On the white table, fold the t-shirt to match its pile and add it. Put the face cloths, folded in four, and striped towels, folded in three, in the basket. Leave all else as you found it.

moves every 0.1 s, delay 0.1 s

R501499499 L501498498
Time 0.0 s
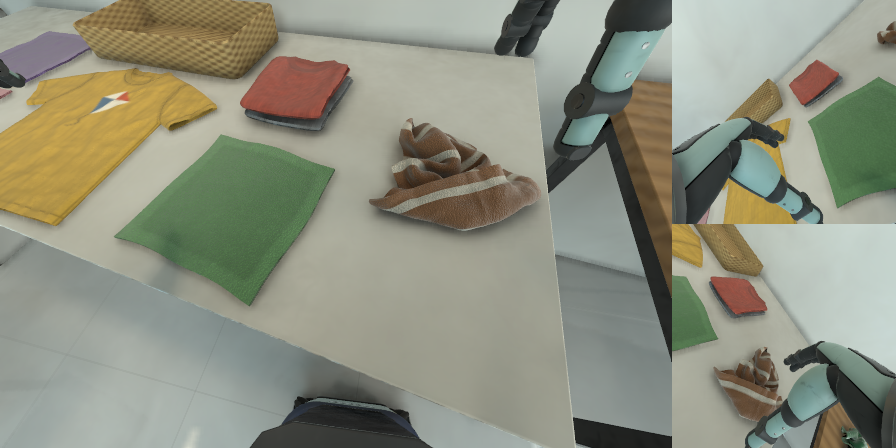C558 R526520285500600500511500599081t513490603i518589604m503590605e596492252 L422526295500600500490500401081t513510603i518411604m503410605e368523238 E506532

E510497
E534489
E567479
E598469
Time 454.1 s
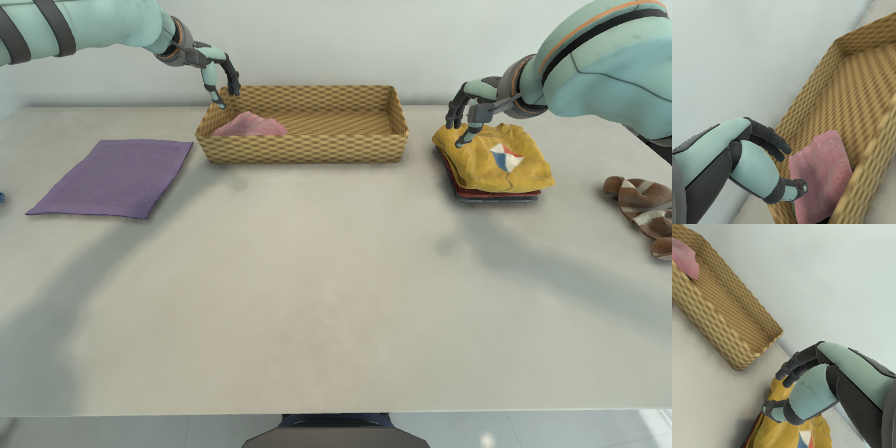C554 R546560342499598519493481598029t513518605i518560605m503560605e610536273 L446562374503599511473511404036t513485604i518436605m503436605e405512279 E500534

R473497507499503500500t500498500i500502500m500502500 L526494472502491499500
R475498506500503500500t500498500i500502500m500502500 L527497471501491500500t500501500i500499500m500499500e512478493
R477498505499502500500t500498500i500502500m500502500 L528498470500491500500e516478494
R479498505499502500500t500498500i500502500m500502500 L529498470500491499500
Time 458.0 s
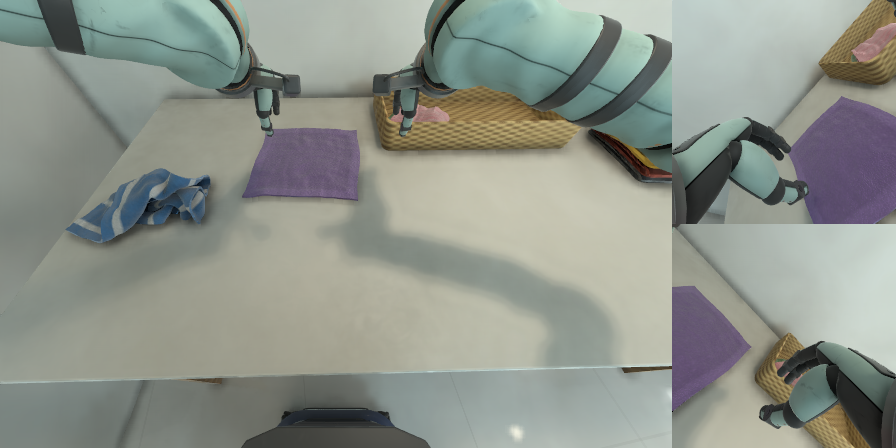C554 R527559348500599515500485599039t512514605i518565605m503566605e596535285 L471560349500599515499515401039t513486604i518435605m503435605e418495274 E500534

B496536499
B497528499
B497520500
B498513500
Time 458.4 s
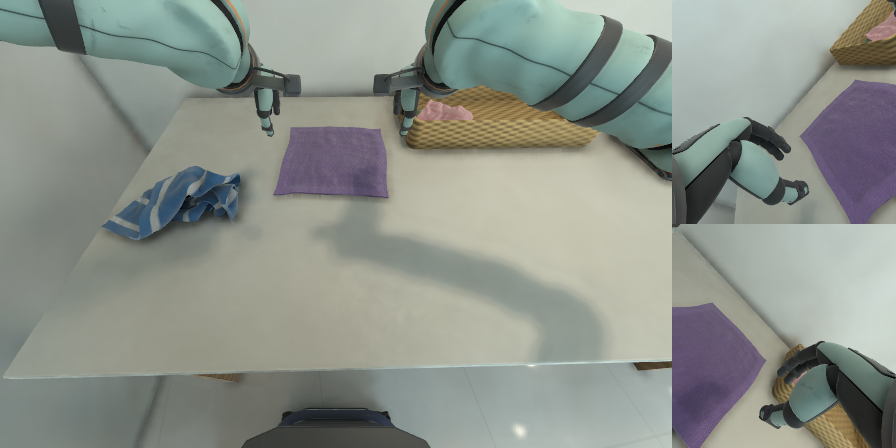C554 R527560348500599515500485599039t512514605i518565605m503566605e594535285 L471560349500599515499515401039t513486604i518435605m503435605e416495274 E500534

hold
hold
hold
hold
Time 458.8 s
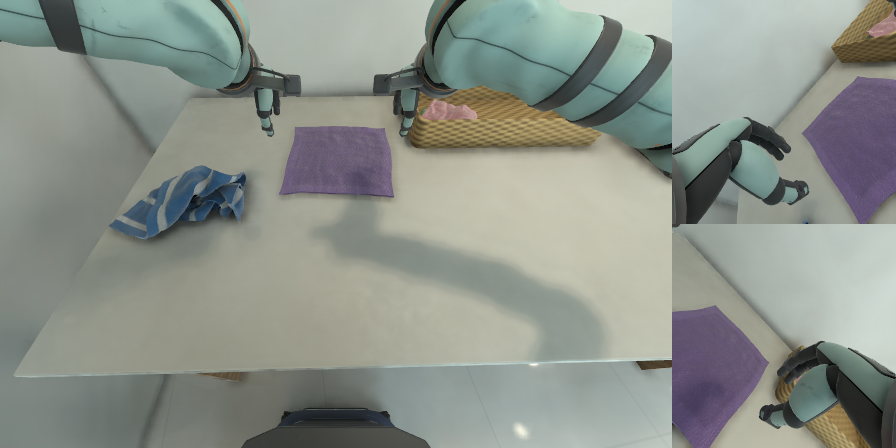C554 R527560348500599515500485599039t512514605i518565605m503566605e593535285 L471560349500599515499515401039t513486604i518435605m503435605e415495273 E500534

hold
hold
Le497509506
Le489521511
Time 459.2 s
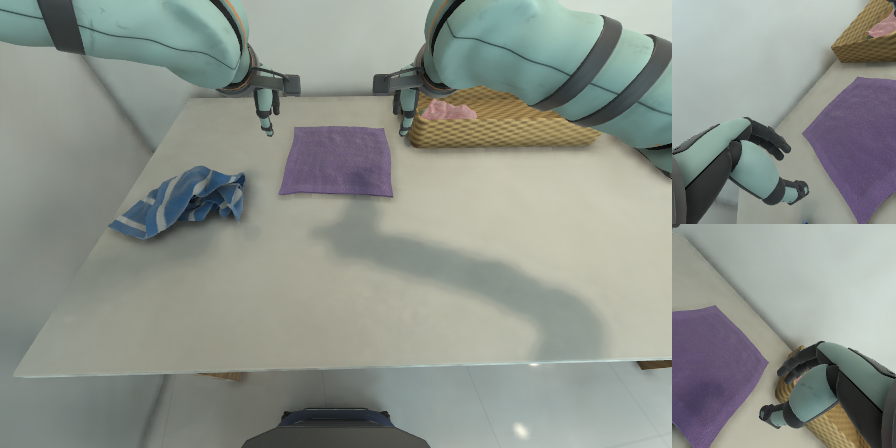C554 R527560348500599515500485599039t512514605i518565605m503566605e593535285 L471560349500599515499515401039t513486604i518435605m503435605e415495274 E500534

L500499499e484530514
Le484535515
Le487533513
Le489534512
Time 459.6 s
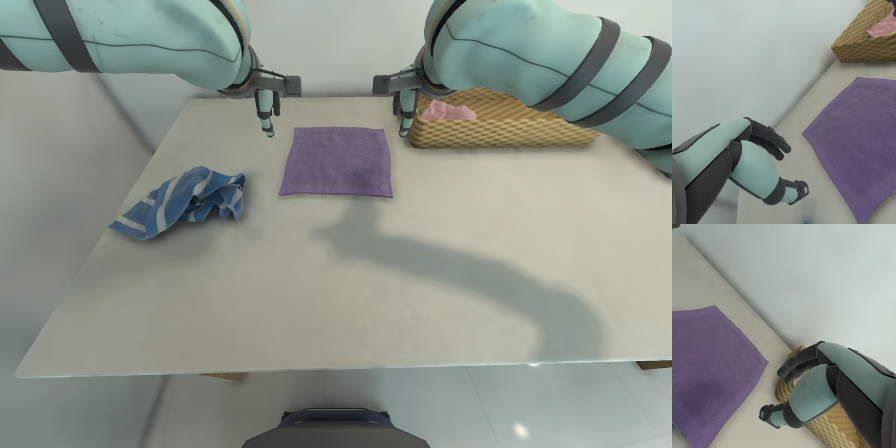C554 R527560348500599515500485599039t512514605i518565605m503566605e593535285 L471560349500599515499515401039t513486604i518435605m503435605e407509279 E500534

Re499502501 Le492536512
Le496535512
Le497537511
L500498499e499536510
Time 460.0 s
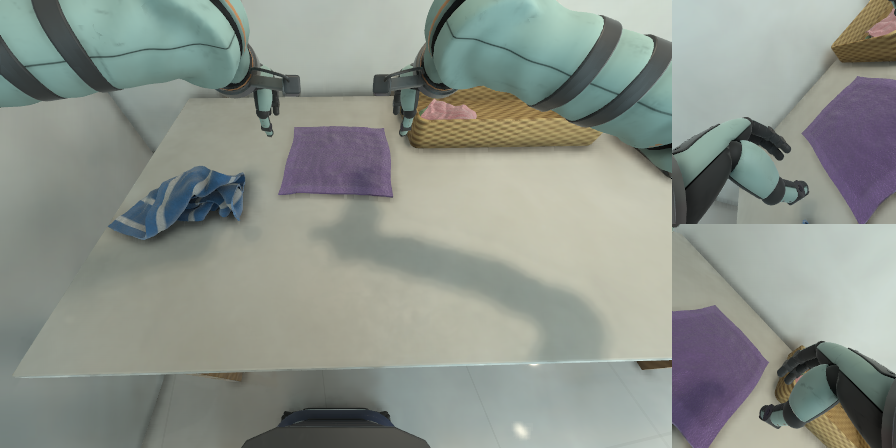C554 R527560348500599515500485599039t512514605i518565605m503566605e593535285 L471560348500599515499515401039t513486604i518435605m503435605e404524284 E500534

Le502523507
hold
hold
hold
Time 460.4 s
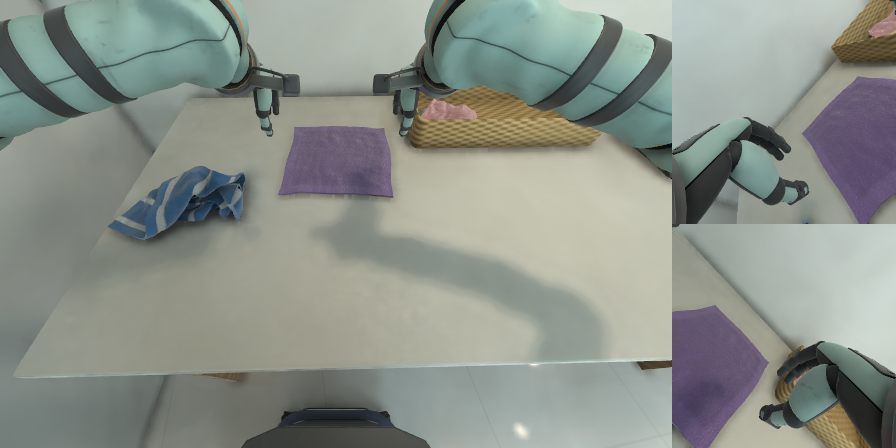C554 R527560348500599515500485599039t512514605i518565605m503566605e593535285 L471560349500599515499515401039t513486604i518435605m503435605e404530285 E500534

hold
R499501504499500500500 L501501504
R498505509 L503504509499501500500
R497509514498500500500 L505508515498502500500
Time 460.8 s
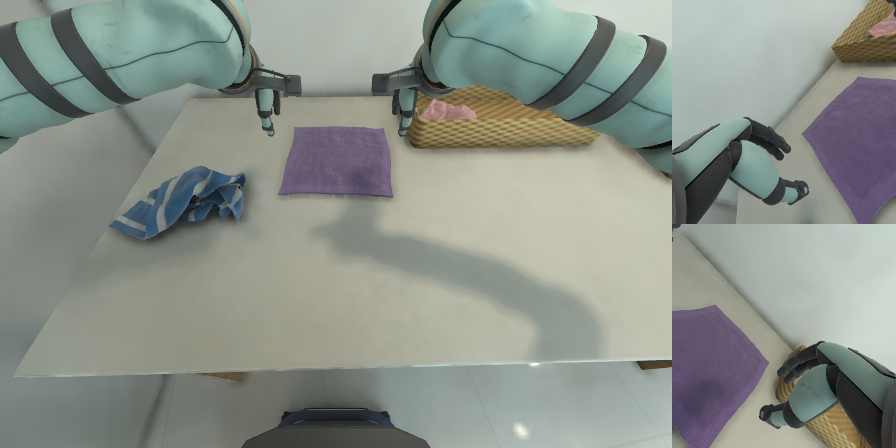C554 R526561350500599514500486599039t512514605i518565605m503566605e592536286 L471561351500599514499514401039t513486604i518435605m503435605e405531286 E500534

R496512518497500500500i500499500m500499500 L507511520497502500500
R495516521497500500500 L508516523497503500500
R495518523496499500500t501501500i500500501m501500500 L508519524497503500500t500499500
R495521522496499500500i500499500m500499500 L507520523496503500500i500501500m500501500
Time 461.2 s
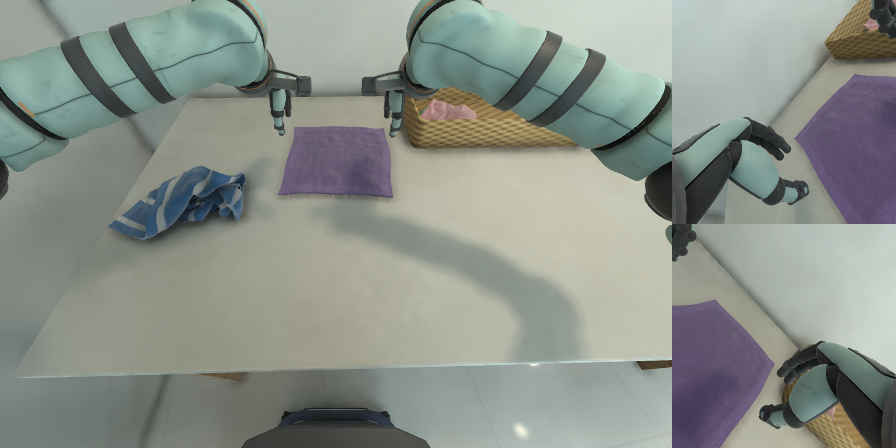C554 R524568360500600508500492600039t512514605i518565605m503565605e585540289 L475568361500600508495508400039t513486604i518435605m503435605e413536290 E500534

R496522520497500500500t500501500 L506522522496503500500
R496523519498500500500 L506524521498503500500
R496525518498500500500 L506524519499502500500
R497527515 L505527517
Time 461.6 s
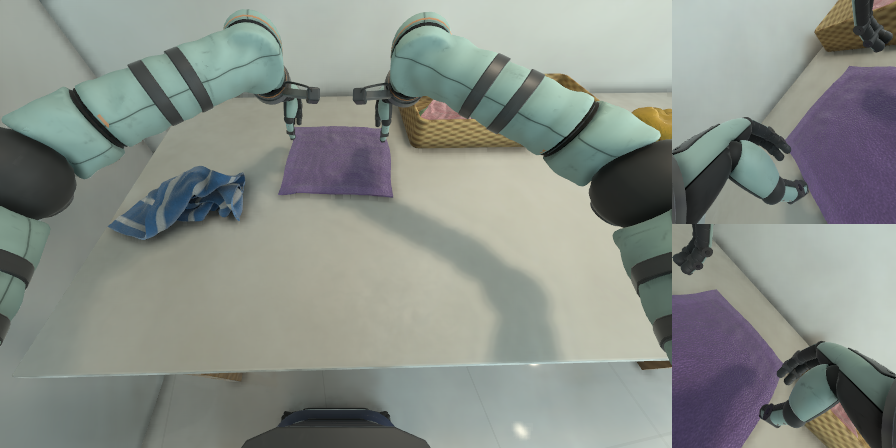C554 R523579369500600503500497600037t513514605i518564605m503564605e577546292 L477579370500600503491503400037t513485604i518436605m503436605e421542293 E500534

R497528512 L504528514
R498526507 L502527508
R499524501 L500523502
R500517498 L500518498
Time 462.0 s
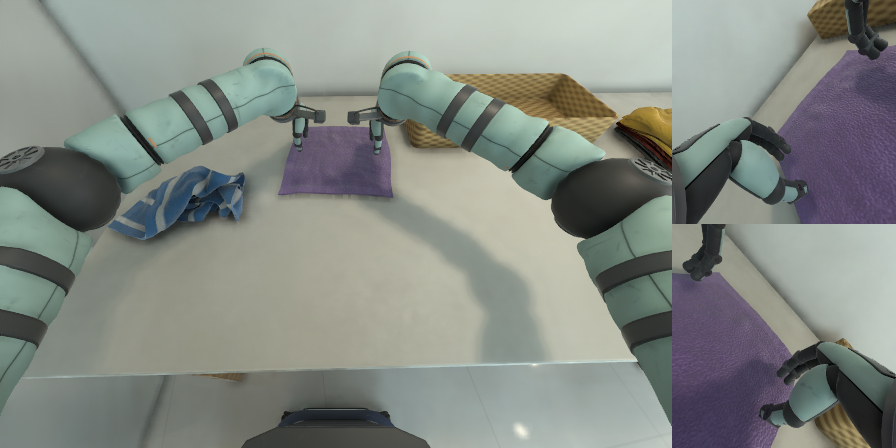C554 R522592373500600503500497600037t513514605i518564605m503564605e573552293 L478592375500600503491503400037t513485604i518436605m503436605e426549294 E500534

R500512498 L500512498
L500505498
R500500498
hold
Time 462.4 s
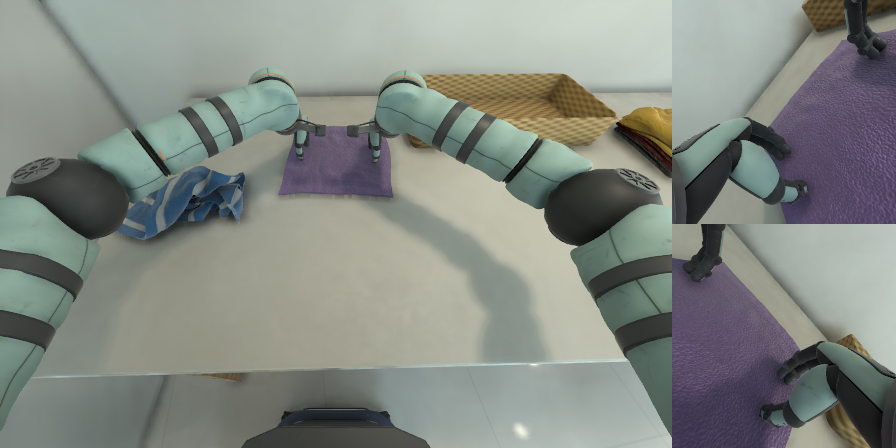C554 R522595373500600503500497600037t513514605i518564605m503564605e573554292 L478595375500600504491504400037t513485604i518436605m503436605e426551294 E500534

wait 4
R501498499
hold
R500498498
hold
hold
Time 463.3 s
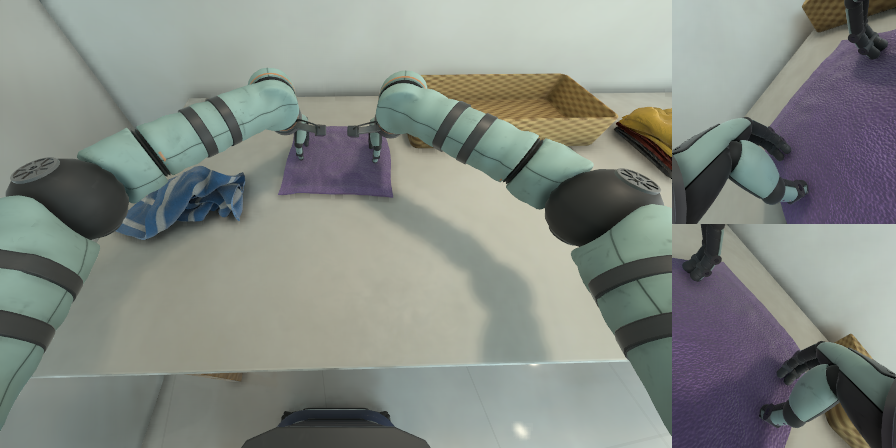C554 R522595373500600503500497600037t513514605i518564605m503564605e573554292 L478595375500600504491504400037t513485604i518436605m503436605e426551294 E500534

R500499499 L500499498
R500500499 L500500498
R500501498
R500501498 L500500499
R500501499 L500500499
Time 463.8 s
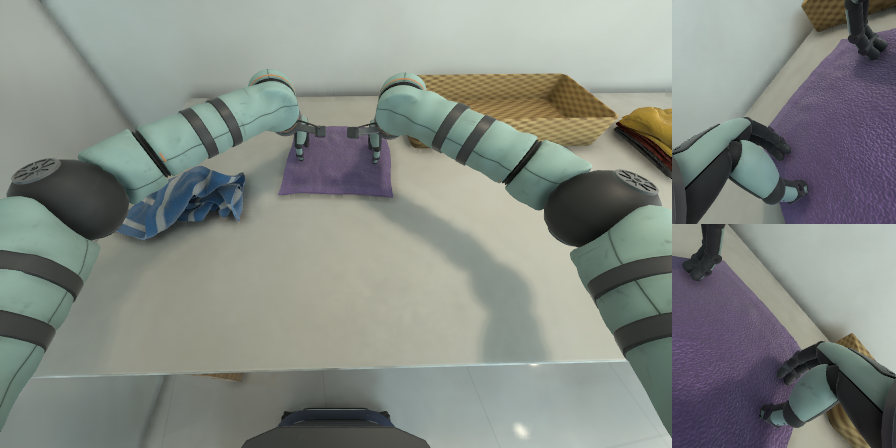C554 R522596373500600503500497600037t512515605i518564605m503564605e573554292 L478596375500600504491504400037t513485604i518436605m503436605e426551294 E500534

R500502499 L500501499
Rt500504500i500498500m500499500 L500501499t500498500i500501500m500501500
Rt501512498i500493499m500496499 L500501499t501491499i500506499m500503499
Rt502519496i500488498m500494499 L500502499t501484497i500511498m500506499
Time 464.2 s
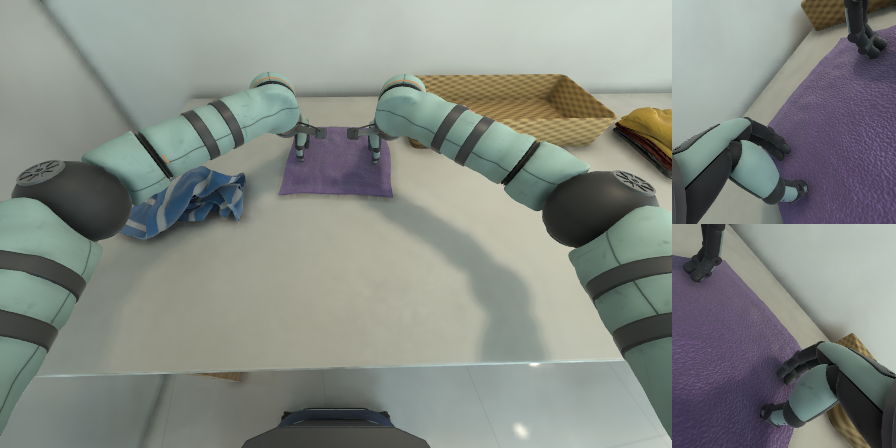C554 R522597373500600503500497600032t512517604i518561605m503563605e573555293 L478597375500600504491504400034t513484604i518438605m503437605e426552294 E500534

R501502499t502519495i500488497m500493498 L500502499t502480495i500513497m500507498
Rt501509498i500494499m500495499 Lt501487497i500508499m500505499
Rt500500501i500499501m500497501 L500501499t500496500i500503500m500503500
R500500499t499496502i500500501m500500501 Lt499503502i500499501
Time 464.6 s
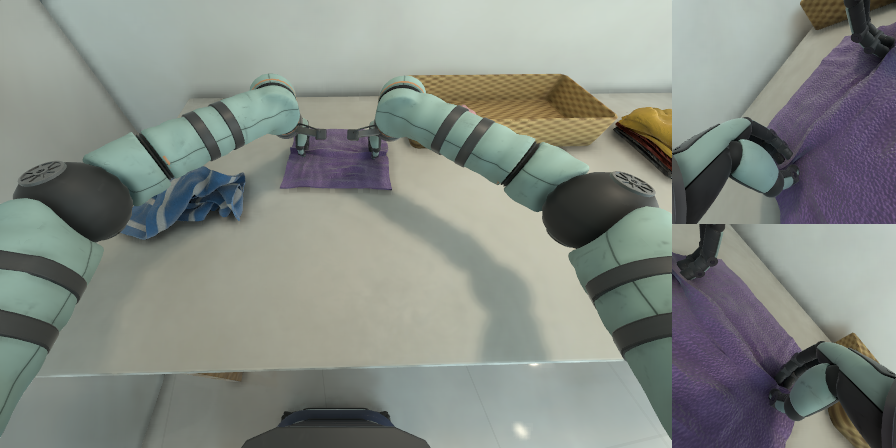C554 R522597373500600503500497600010t514532602i518553604m503556604e573555293 L479597375500600504491504400010t514468601i518448603m503444603e426552294 E500534

Rt499496502m500500501 Lt499504502m500501501
Rt500496501i500501500 Lt499505501i500498501m500500501
Rt499493502i500504501m500502501 Lt499507502i500496502m500498501
Rt499490502i500506501m500504501 Lt499511502i500493502m500496501
Rt499489502i500507501m500505501 Lt499511502i500493501
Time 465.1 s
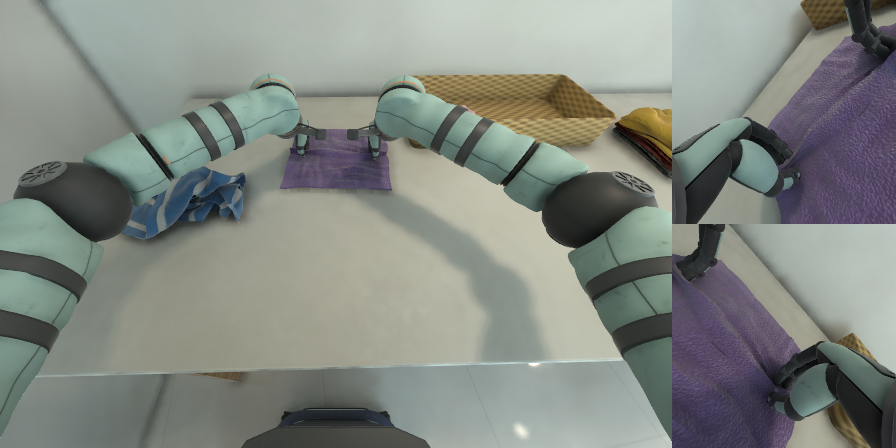C554 R522597373500600503500497600015t513528603i518554604m503556604e573555293 L479597375500600504491504400014t513472603i518446605m503444604e426552294 E500534

Rt500489501i500506501 L499502499t499511502i500493501m500496501
Rt500490501i500505501m500504501 Lt500510501i500494500
Rt500491501 L500502499t500510501m500497500
Rt500492501 Lt500510501m500498500
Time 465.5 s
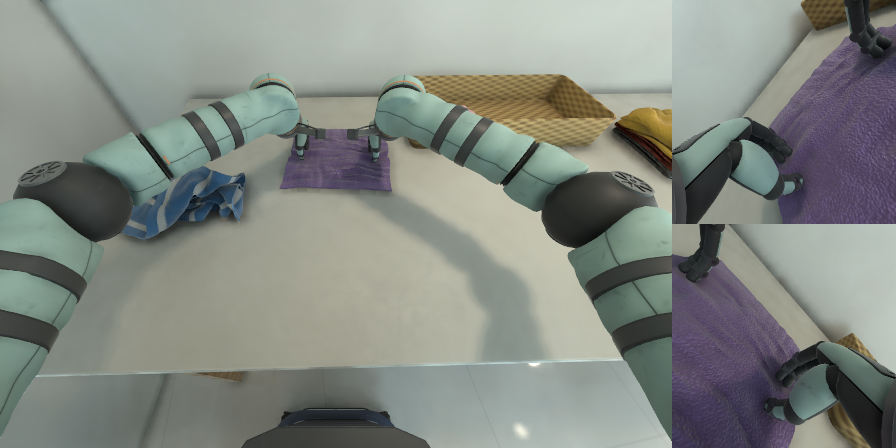C554 R522597373500600503500497600027t513520604i518560605m503560605e573555293 L478597376500600504491504400026t513478604i518439605m503440605e426552295 E500534

Rt500501500i500498500m500499500 Lt500499500i500502500m500501500
R501501499t501510498i500493498m500496499 Lt501489498i500508499m500505499
Rt502518495i499488497m500494498 Lt502481495i500513497m500507498
Rt502520494i499488496m500494498 Lt502481495i500512497m500506498
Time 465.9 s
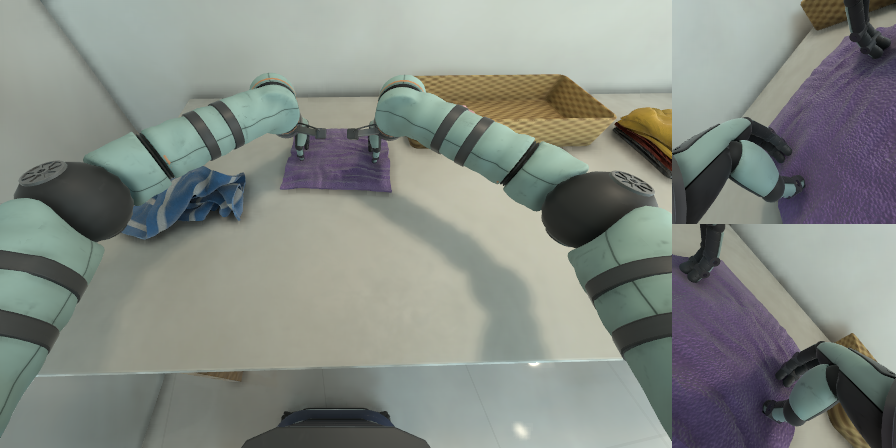C554 R522597373500600503499497600021t513524603i518557604m503559605e573555293 L478597375500600503491503400020t513475603i518443605m503442604e426552295 E500534

Rt501514496i500491498m500495499 Lt501487496i500508498m500505499
Li500506499
R500500498t500504499m500497500 Lt500497500i500504500m500502501
R500501498t500501501i500497500m500498501 Lt500501501i500502500m500500501
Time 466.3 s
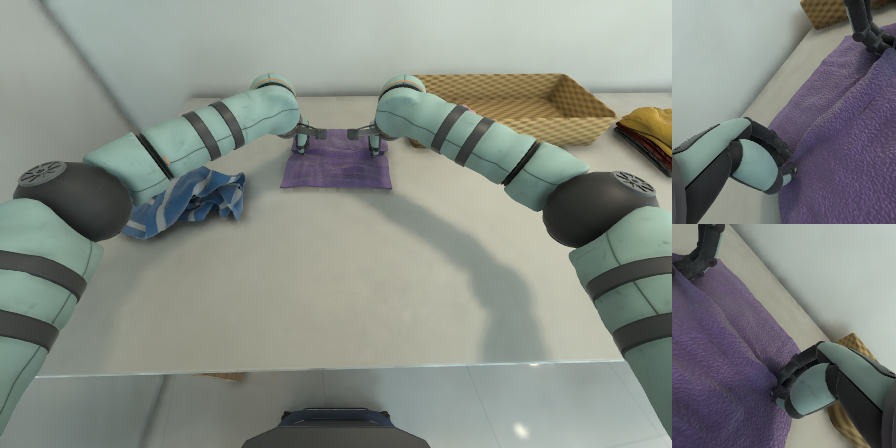C554 R522597373500600503500497600004t514536601i518550603m503553603e573555293 L479597375500600504491504400004t514464601i518449604m504447603e426552294 E500534

Rt499498501i500499500 Lt500502501i500501500m500500501
R500502499t499497502m500500501 Lt500503502
Rt499497501i500500501 L500502499t499504502i500499501m500500501
Rt499496502i500501501 Lt499504502
Lt499505502m500499501
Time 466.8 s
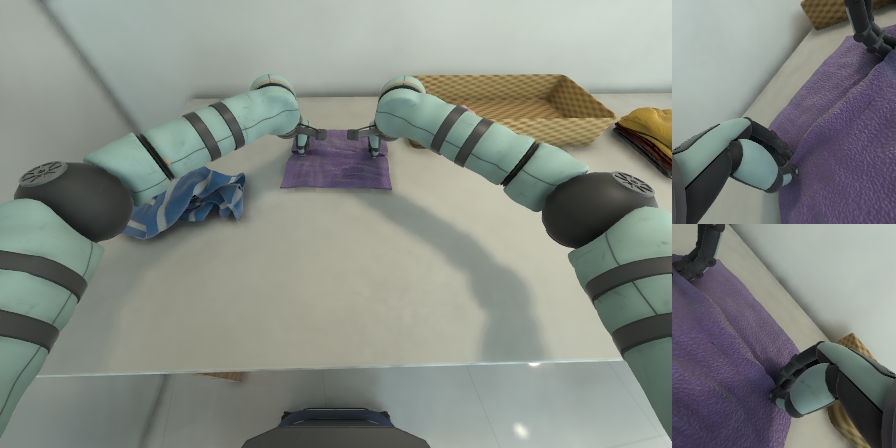C554 R522597373500600504500496600006t513533603i518550604m503553604e573555293 L478597376500600504491504401006t513467603i518449604m504447604e426552294 E500534

R500503499t499495502i500502501m500501501 L499502499t499506502i500498501
Rt499493502i500504501m500502501 Lt499508502i500497501m500498501
Rt499492502 L500502499t499509502i500497501
R500502499t499491501i500505501 L500502499t499509501i500497500
Rt500491501m500502501 Lt500510501i500497500m500498500
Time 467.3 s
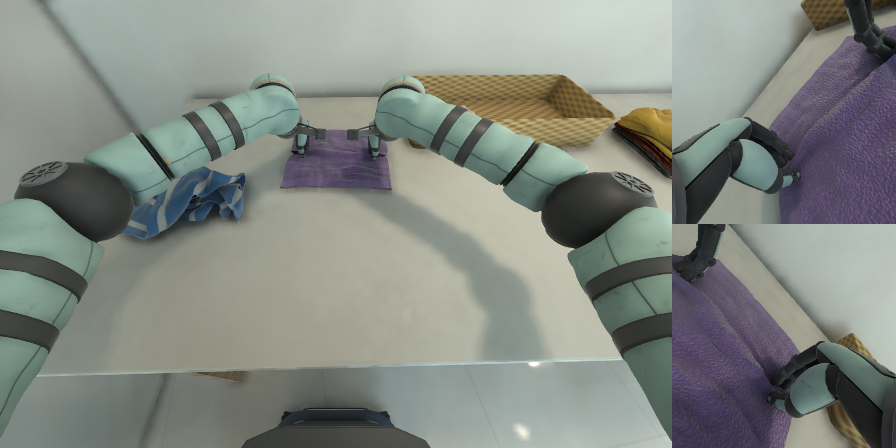C554 R522597373500600503500497600012t513529604i517552605m503554605e573555293 L478597376500600504491504400011t513471604i518447605m504447605e426552295 E500534

Rt500491501i500504501 L500501499t500510501i500497500
R501502499t500492501i500504501m500502501 Li500497501m500497501
Rt500501500i500499500m500499500 Lt500500501i500501500m500500501
R501501499t501510498i500494498m500497499 Lt501490498i500506498m500503499
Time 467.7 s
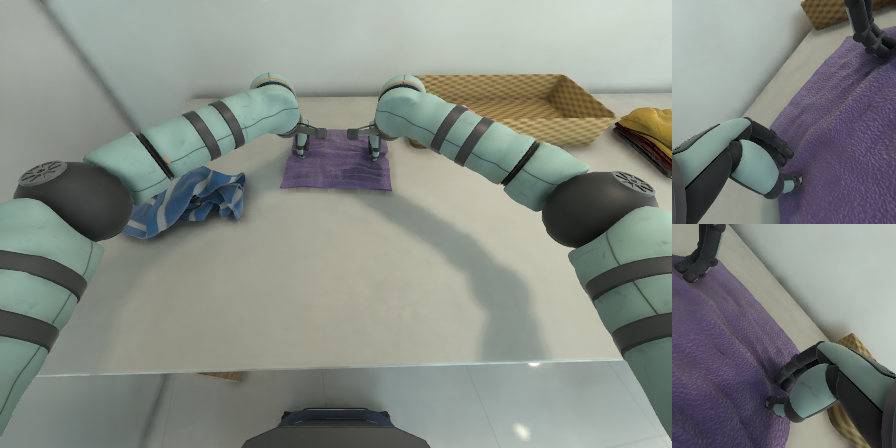C554 R522597373500600503499497600017t513525604i517554605m503554605e573555293 L479597376500600504491504400018t513475604i518445605m504445605e426552294 E500534

Rt502518495i500489497m500494498 Lt502483495i499511497m500506498
Rt502518494i500489496 L500501499t502482493i499511496m500506497
R500501499t501513495i500491497m500495498
Rt501512495 Lt501490496i500508497m500503499
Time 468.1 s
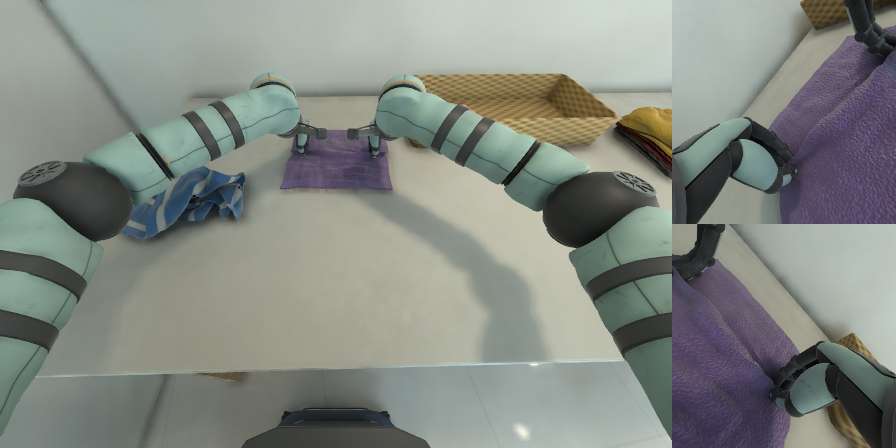C554 R522597373500600503500497600002t514534602i518548604m503550604e573555293 L479597375500600504491504400001t513465601i517451603m504450603e426552294 E500534

Ri499492497 L499500498
Rt501513495m501495499 Lt502490496m500503500
R500502499i499491497 L499501499t501489496
Li499509498
Ri500490496m500495498 Li499509497m500503499
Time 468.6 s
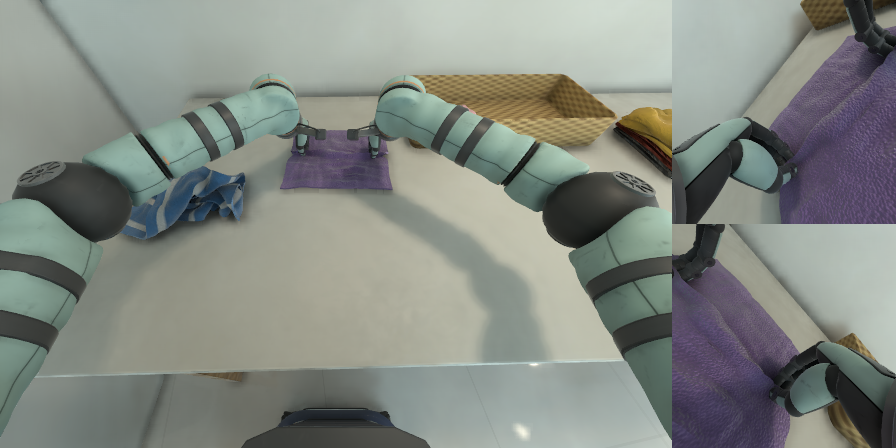C554 R522597373500600503499497600002t514534602i517548604m504550604e573555293 L478597375500600504491504401001t513464602i518451604m504451603e426552294 E500534

Rt501514494m500494498 Lt501488495i499510497m500504499
Li500510496
hold
L500502499m500504499
hold
Lt501487495i499510497
R500501499
hold
R500502499 Lt501486494i499511496m501504498
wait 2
L500501499
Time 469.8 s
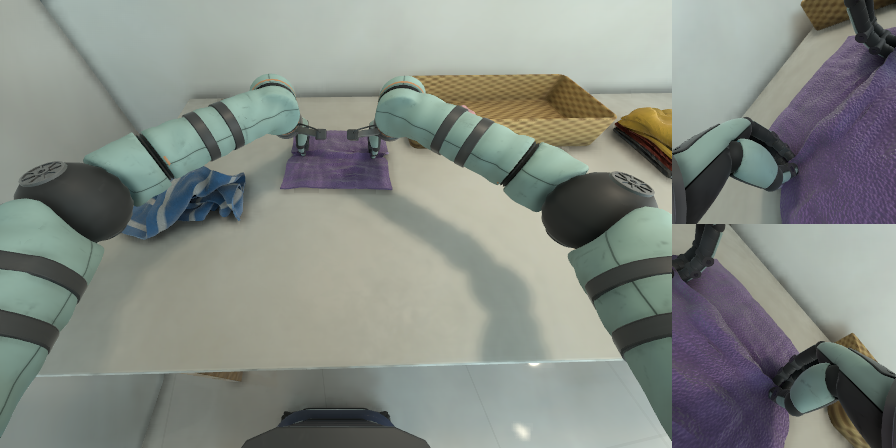C554 R522597373500600503500497600002t515534603i518548604m504549604e573555293 L478597376500600504491504400000t514465603i518452604m504452604e426552294 E500534

R500500499 L500499498
R500496500500499500500 L499496498
R501490500501499500500 L499489498501499500500
R501483500502499500500 L499482497
R500477499502498500500 L499477496502499500500
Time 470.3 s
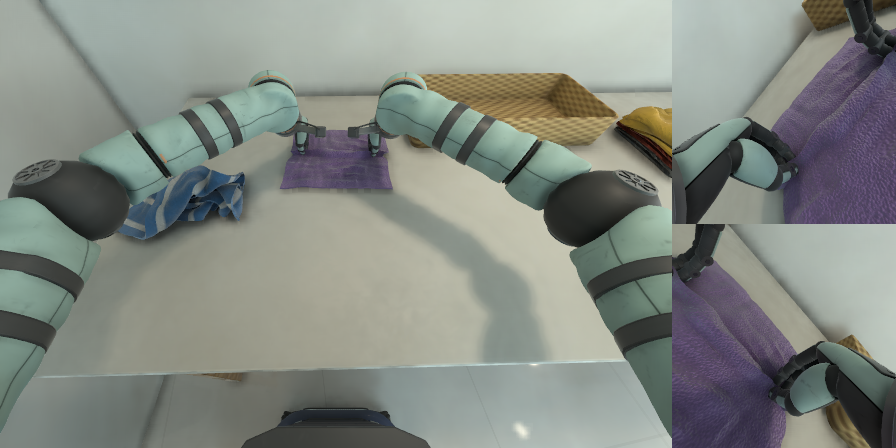C554 R522594373500600504498496600001t515534603i519548604m504548604e574553292 L478594374500600504492504400000t514465603i518452605m504452604e425550293 E500534

R501475499502498500500 L499475495502498500500
R501475500503498500500 L500475496502498499500
R500477500503498500500 L500477497502498500500
R500479499504499500500i498490496 L500479496504498500500m500505498
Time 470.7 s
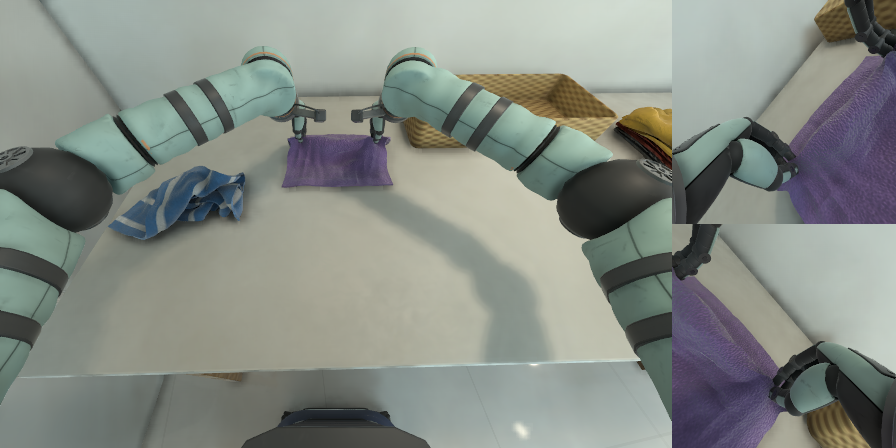C554 R522585374500600508496492600001t515534602i519548604m504548604e575550293 L478585374501600507494507400000t514465603i518452605m504452604e424547294 E500534

R500480498506499501500 L500479496506499500500
R500481497507499501500 L499480496508500500500
R500482496509500500500 L500482495509500499500
R501482496509500500500 L500483495509500499500
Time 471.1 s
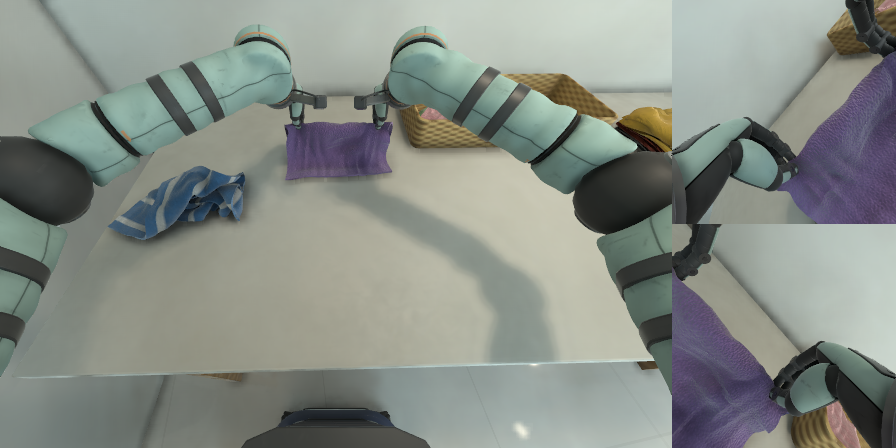C554 R522577374499599516494484599001t514535602i517548604m504548604e578548292 L478577373500599516495516401000t514465602i518452605m504453604e420543293 E500534

R500483496509500501500 L500483495509500500500i499512495
R500484496509500501500 L500484496509500500500m500505498
R500485495509500501500i500489496 L500486496509500500500e494497498
R500487495509500501500e507499498 L499487496509500499500
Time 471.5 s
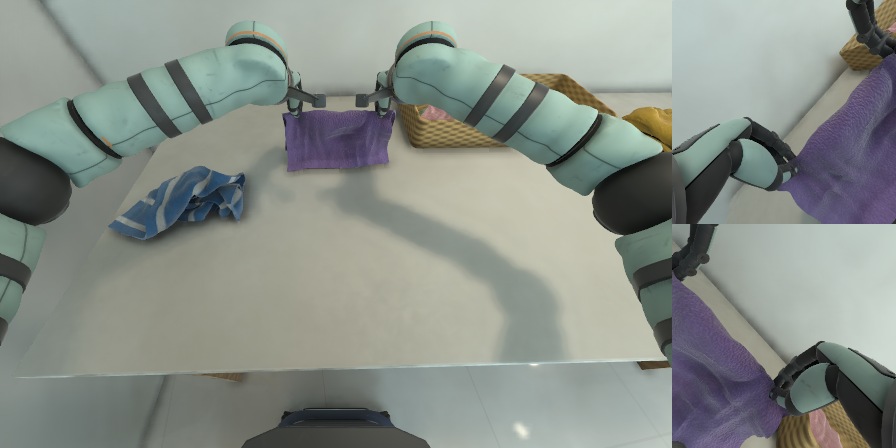C554 R522569373498595531494469595001t514535602i517548604m504548604e583547290 L478569372501595531496531405000t514464602i518452605m504453604e415542291 E500534

R500489495508500500500 L500488496508500499500t501486494
R500491496506500500500t501514494m500495498 L500491496506500500500
R500494496504500500500 L500494497504500500500
R500496497503500500500 L500496498503500500500
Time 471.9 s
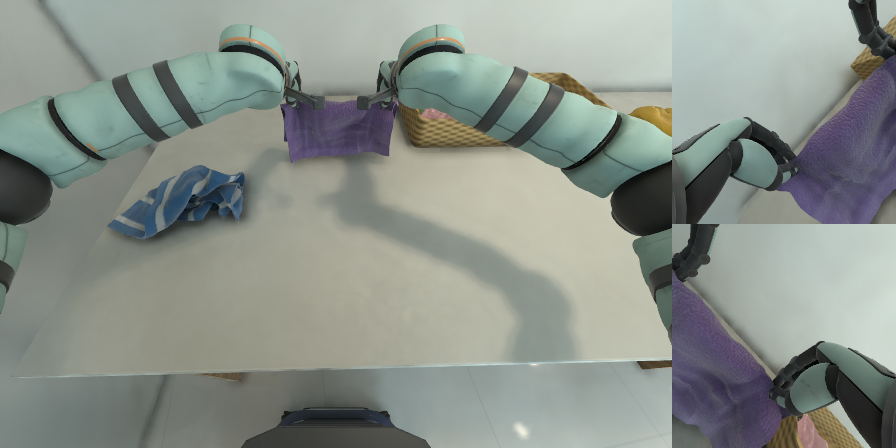C554 R522564372498591541494459591001t514535602i517548604m504548605e586546289 L478564371502591541496541409000t514464602i518452605m504453604e413541290 E500534

hold
hold
hold
hold
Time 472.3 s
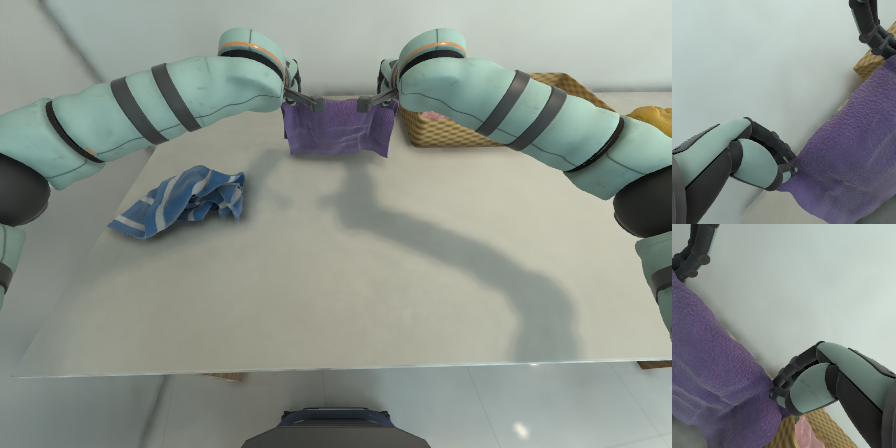C554 R522564371498590543494457590001t514535602i517548605m504548605e586546289 L478564371502590543496543410000t514464602i518452605m504453604e413541290 E500534

hold
hold
hold
hold
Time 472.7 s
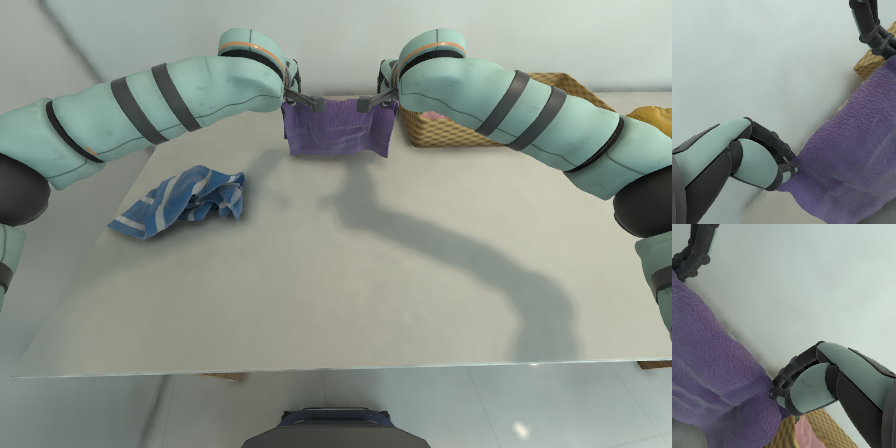C554 R522564371498590543494457590001t514535602i517548605m504548605e586546289 L478564371502590543496543410000t514464602i518452605m504453604e413541290 E500534

hold
hold
hold
hold
